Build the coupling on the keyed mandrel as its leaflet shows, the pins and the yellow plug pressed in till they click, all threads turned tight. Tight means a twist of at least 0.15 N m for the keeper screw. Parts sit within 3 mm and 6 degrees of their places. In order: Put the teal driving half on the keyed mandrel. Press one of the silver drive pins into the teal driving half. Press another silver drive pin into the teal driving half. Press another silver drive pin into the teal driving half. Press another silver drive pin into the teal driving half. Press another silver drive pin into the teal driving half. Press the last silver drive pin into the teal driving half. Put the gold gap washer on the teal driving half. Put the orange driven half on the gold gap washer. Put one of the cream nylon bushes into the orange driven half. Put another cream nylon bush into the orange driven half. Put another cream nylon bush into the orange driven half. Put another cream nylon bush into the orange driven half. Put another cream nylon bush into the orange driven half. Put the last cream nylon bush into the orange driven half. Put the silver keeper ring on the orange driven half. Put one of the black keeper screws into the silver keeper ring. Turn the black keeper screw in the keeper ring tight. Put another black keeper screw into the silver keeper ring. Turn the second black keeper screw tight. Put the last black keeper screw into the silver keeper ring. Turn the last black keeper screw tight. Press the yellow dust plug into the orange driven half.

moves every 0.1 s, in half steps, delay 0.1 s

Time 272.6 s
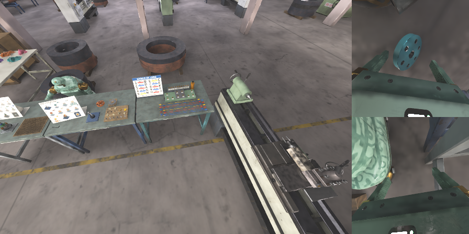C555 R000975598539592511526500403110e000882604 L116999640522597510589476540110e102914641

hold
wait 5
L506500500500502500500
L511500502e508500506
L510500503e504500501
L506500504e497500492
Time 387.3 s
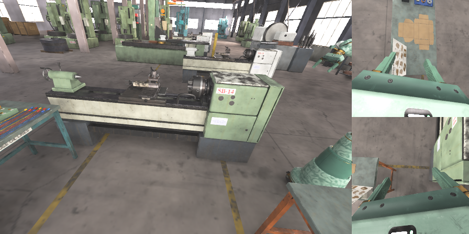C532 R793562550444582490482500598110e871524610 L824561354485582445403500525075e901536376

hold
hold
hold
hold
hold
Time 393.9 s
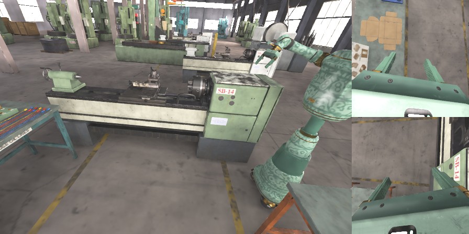C532 R671562554444582489481500598110e751524614 L703561358486582444403500525075e781536380

B531501500
B532501500
B532501501
B531501501
B531501500
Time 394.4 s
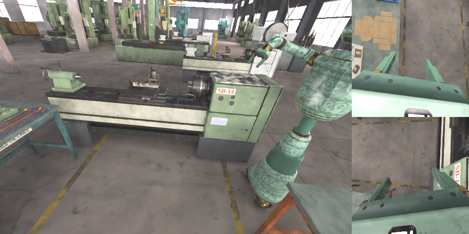C532 R654562554444582489481500598110e733524615 L686561358486582444403500525075e765536381

B532501500
B532501500
B532501500
B531501500
B531501500
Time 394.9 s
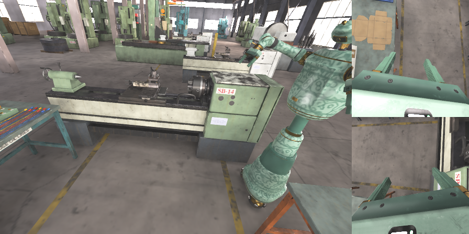C532 R637562555444582489481500598110e716524615 L669561359486582444403500525075e747536381

B531501500
B532501500
B531501500
B531501501
B531501501
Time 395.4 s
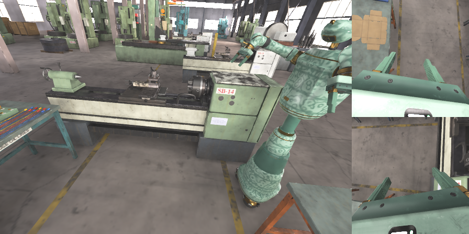C532 R620562556444582489481500598110e699524616 L652561360486582444403500525075e731536382

B531501500
B531501500
B530501500
B530501500
B530501500
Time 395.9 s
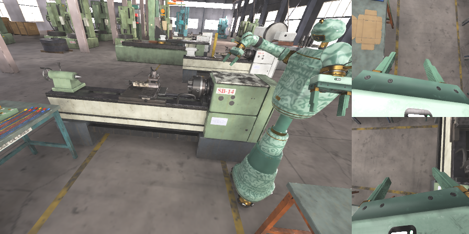C532 R603562556444582489481500598110e683524616 L636561360486582444403500525075e714536382

B530501500
B529501500
B529501500
B529501500
B529501501
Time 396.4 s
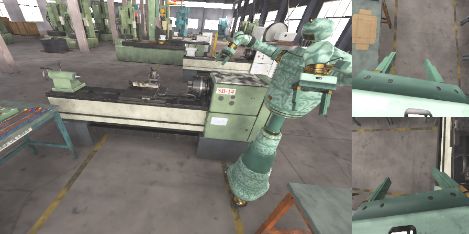C532 R587562557444582489481500598110e667524617 L620561361486582444403500525075e698536383

B528501501
B527501500
B527500500
B527500500
B527501500
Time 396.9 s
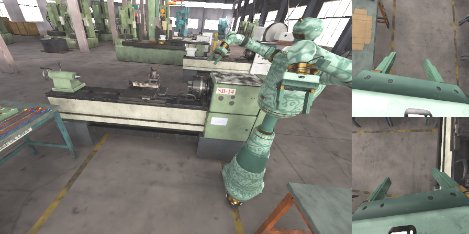C532 R572562557444582489481500598110e651524617 L605561361486582444403500524075e683536384

B527501500
B526501500
B525501500
B525501500
B525501500
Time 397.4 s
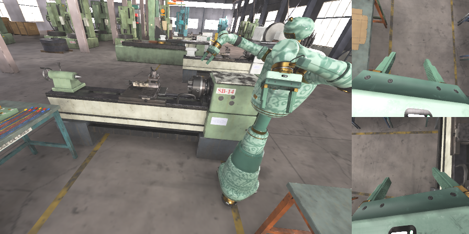C532 R558562557444582489481500598110e637524618 L591561362486582444403500524075e669536384

B524501500
B523501500
B523501500
B523500501
B522500501
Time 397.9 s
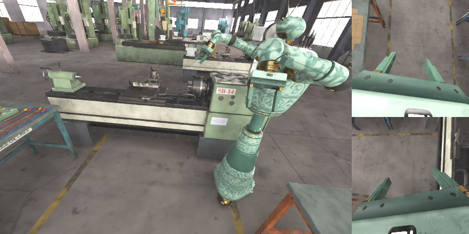C532 R545562558444582489481500598110e624524618 L578561362486582444403500524075e656536384

B521501500
B521501500
B520501500
B519501500
B519500500
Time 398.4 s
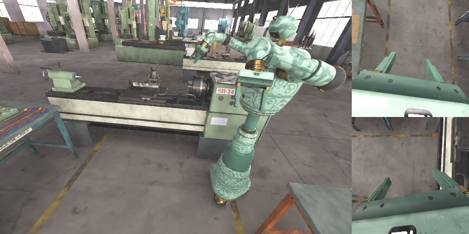C532 R533562558444582489481500598110e610524619 L566561362486582444403500524075e643536385

B519500500
B518501500
B517501500
B517500500
B516500500
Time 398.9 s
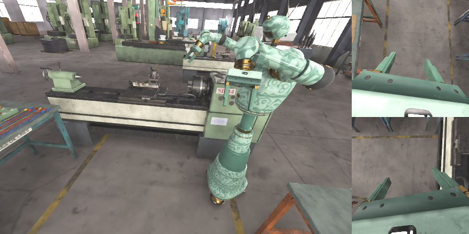C532 R524562558444582489481500598110e603524619 L557561363486582444403500524075e635536385

B515501500
B515501500
B514500500
B513500500
B513501500
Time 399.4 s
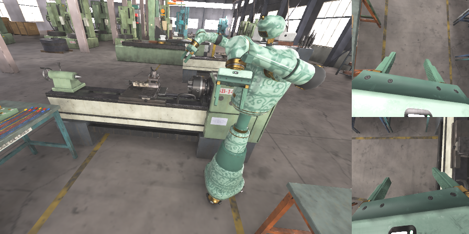C532 R516562559444582489481500598110e594524619 L549561363486582444403500524075e627536386

B512501500
B511500500
B511500500
B510500500
B509500500
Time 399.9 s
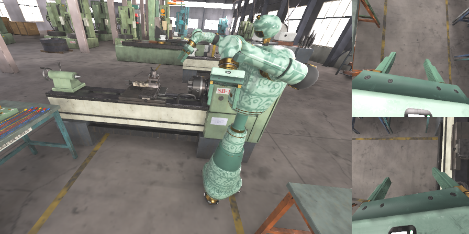C532 R510562559444582489481500598110e588524620 L543561363486582444403500524075e620536386

B508500501
B508501501
B507501500
B506500500
B506500500
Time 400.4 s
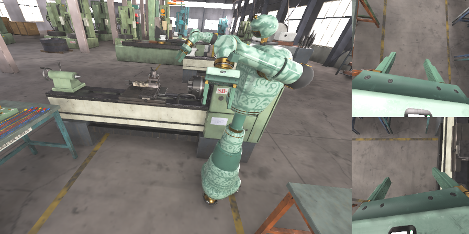C532 R505562559444582489481500598110e583524620 L539561363486582444403500524075e615536386

B505500500
B504500500
B503500500
B502500500
B502500500
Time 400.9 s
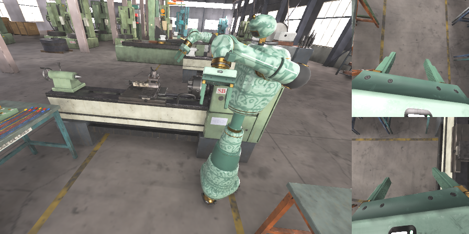C532 R503562559444582489481500598110e581524620 L537561363486582444403500524075e613536386

hold
hold
B501501500
B502503500
B504505500
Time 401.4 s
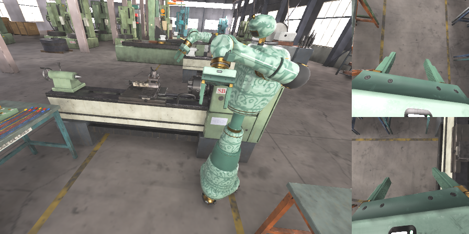C532 R503562559444582489481500598110e580524620 L536561363486582444403500524075e613536386

B505506500
B507508500
B508510500
B510512500
B511514500
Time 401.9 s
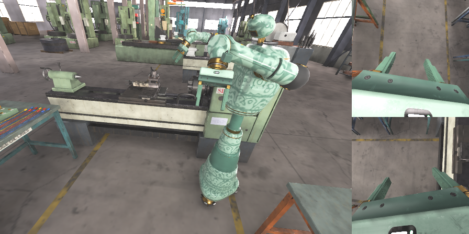C532 R499562555444582489481500598110e577524616 L532561359486582444403500524075e610536382

B512515500
B514517500
B516519500
B516520500
B517521500
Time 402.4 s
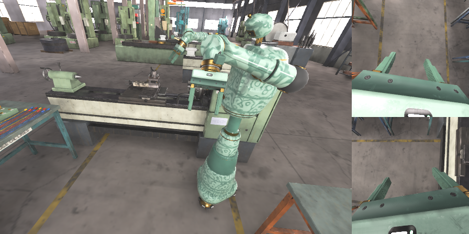C532 R490562545444582489481500598110e567524606 L523561349486582444403500524075e600536372

B519523500
B520525500
B521526500
B523527500
B524528500
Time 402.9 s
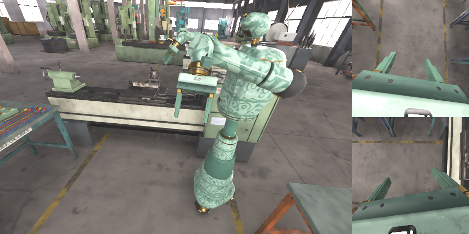C532 R480562534444582489481500598110e558524596 L513561338486582444403500524075e591536362

B524529500
B525531500
B526532500
B527533500
B527533500
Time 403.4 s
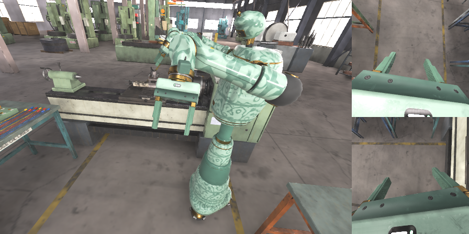C532 R465562518444582489481500598110e544524581 L498561323486582444403500524075e576536347

B528534500
B529535500
B529536500
B529536500
B530536500
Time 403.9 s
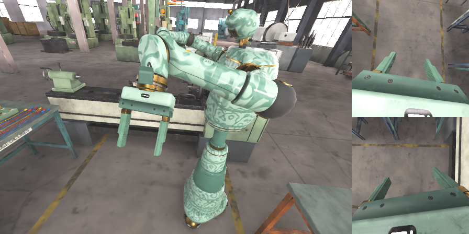C532 R448562501444582489481500598110e527524563 L482561305486582444403500524075e560536329

B530537500
B531538500
B531537500
B531537500
B531538500
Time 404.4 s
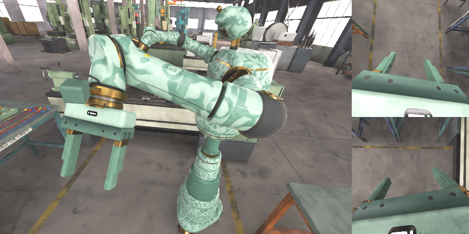C532 R430562481444582489481500598110e510524544 L464561286486582444403500524075e542536310

B531538500
B530537500
B530537500
B530537500
B530537500
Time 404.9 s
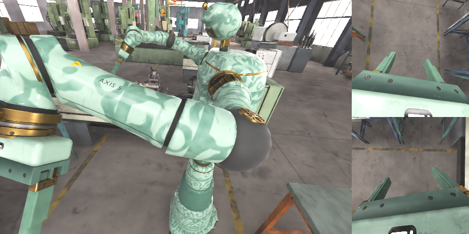C532 R413562462444582489481500598110e492524525 L446561267486582444403500524075e524536291

B530536500
B529535500
B528535500
B528534500
B527533500
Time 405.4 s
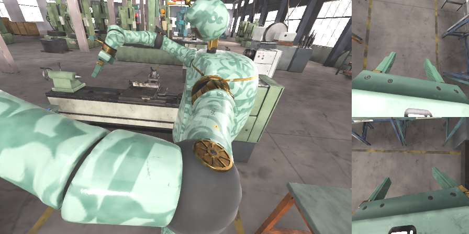C532 R396562444444582489481500598110e475524506 L429561248486582444403500524075e507536273

B527532500
B526531500
B525530500
B524529500
B523528500
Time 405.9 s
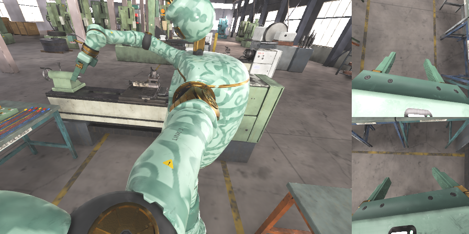C532 R380562428444582489481500598110e459524490 L414561232486582444403500524075e492536257

B521527500
B520526500
B520524500
B519522500
B517521500
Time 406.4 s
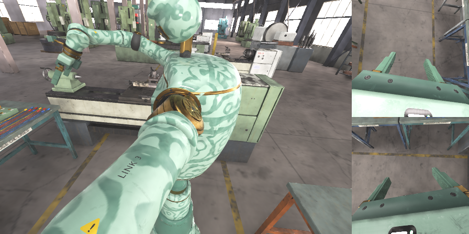C532 R368562415444582489481500598110e447524477 L402561219486582444403500524075e479536243

B516520500
B515518500
B513516500
B512514500
B511513500
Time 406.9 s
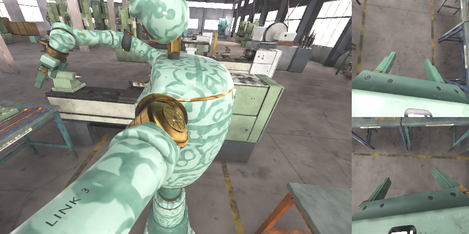C532 R360562405444582489481500598110e438524467 L393562210486582444403500524075e470536233

B509511500
B508509500
B506508500
B505506500
B503504500
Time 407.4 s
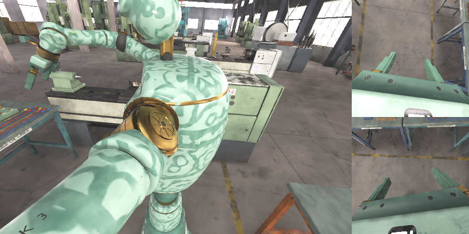C532 R355562401444582489481500598110e433524462 L388561205486582444403500524075e465536228

B502502500
hold
B501502500
B502504500
B504505499
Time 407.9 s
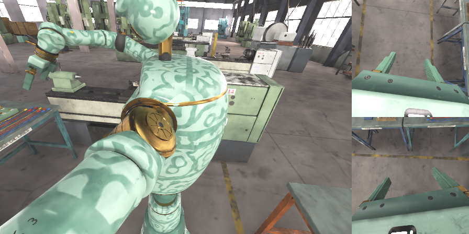C532 R354562400444582489481500598110e431524460 L387561204486582444403500524075e464536227

B506507500
B507509500
B509511500
B511513500
B512514499
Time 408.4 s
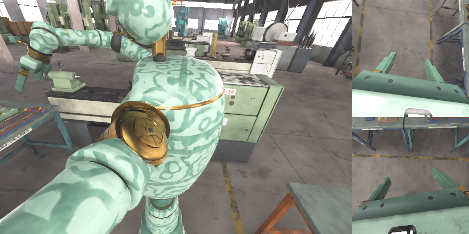C532 R350562395444582489481500598110e428524456 L383561200486582444403500524075e460536223

B513516499
B514518500
B516520500
B517521500
B518523499
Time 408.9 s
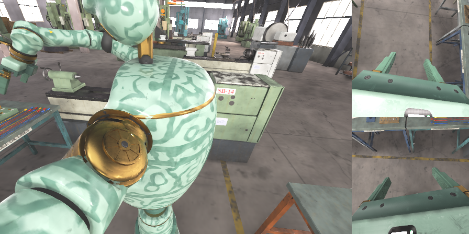C532 R342562387444582489481500598110e420524448 L375561191486582444403500524075e452536214

B520524499
B521526500
B522527500
B523528499
B524530499
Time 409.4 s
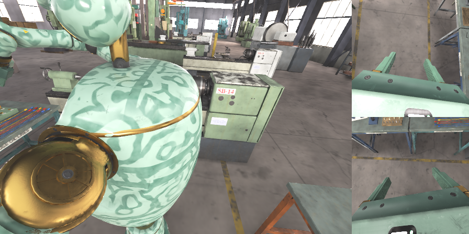C532 R330562374444582489481500598110e408524435 L362561178486582444403500525075e440536202

B525531499
B526532499
B526533500
B527534500
B528534499
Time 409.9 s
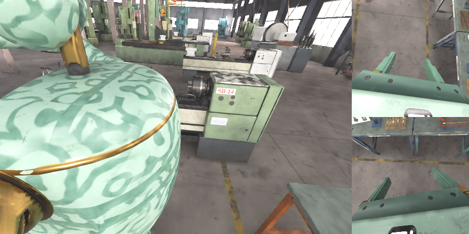C532 R315562358444582489481500598110e394524420 L347561162486582444403500525075e425536186

B529535499
B529536499
B529537499
B530537499
B531538500
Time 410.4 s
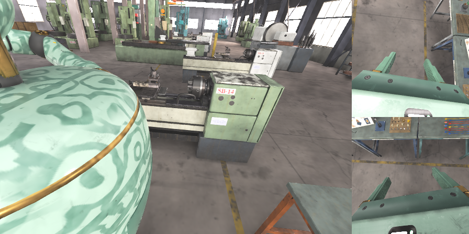C532 R298562340444582490482500598110e378524402 L329561144485582444403500525075e408536168

B531538500
B531538499
B531538499
B530538499
B530538499
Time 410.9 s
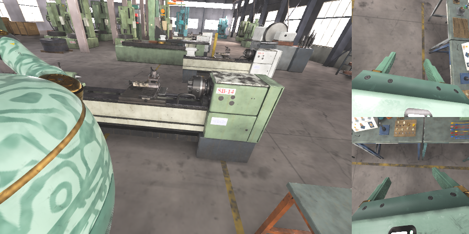C532 R280562321444582490482500598110e359524383 L310561125485582445403500525075e389536149

B531538499
B531538499
B530537499
B530537500
B529536500
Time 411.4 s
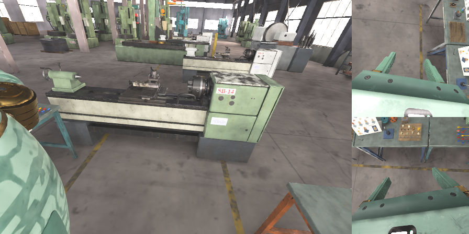C532 R262562303444582490482500598110e342524364 L292561106485582445403500526075e371536130

B528535499
B528535499
B528534499
B527533499
B526532500
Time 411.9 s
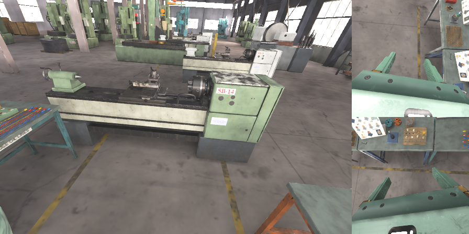C532 R245562285443582490482500598110e325524346 L275561089485582445403500526075e354536112

B525531500
B524530499
B523529499
B522527500
B521526500
